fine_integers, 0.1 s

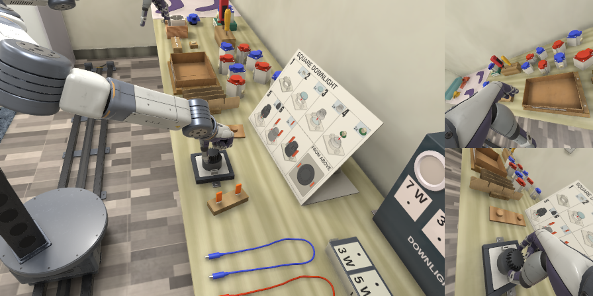R 388 -612 868, 0 0 -100, 97 23 0, 29, tips 15 16 125, 15 77 126, 7 44 74, -9 40 66, -21 39 60. L 621 -67 1056, 0 0 -100, -100 0 0, 96, tips 15 12 123, 21 -106 124, 4 -106 125, -13 -107 122, -28 -104 102. Base. Camera -83 -1058 1468, 56 49 -67, 68 -73 4
38788,-61238,86780,19504,24587,-41,2901,1488,1640,12456,1527,7694,12550,657,4388,7398,-949,4033,6605,-2146,3918,5975,62126,-6654,105588,22216,-22203,-6,9600,1502,1196,12309,2111,-10564,12424,397,-10617,12531,-1256,-10692,12153,-2816,-10435,10223,0,0,0

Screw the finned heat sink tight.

38892,-61139,86780,14574,27790,-31,2880,1557,1586,12455,1529,7706,12551,658,4368,7324,-952,3958,6550,-2088,3956,5930,62132,-6674,105586,22219,-22205,-11,9600,1503,1196,12309,2111,-10564,12424,397,-10617,12531,-1256,-10692,12153,-2816,-10435,10223,-2,0,0
